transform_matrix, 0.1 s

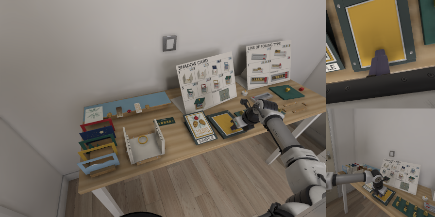R 578 -562 30, 37 -1 -93, -5 -100 -1, 0. Camera 246 -30 627, 69 -28 -67, -37 -93 0
matrix: 0.928 -0.046 0.369 0.578 -0.045 -0.999 -0.011 -0.562 0.370 -0.007 -0.929 0.030; gripper: 0.000

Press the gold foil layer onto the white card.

matrix: 0.929 -0.046 0.368 0.578 -0.045 -0.999 -0.012 -0.562 0.368 -0.005 -0.930 0.033
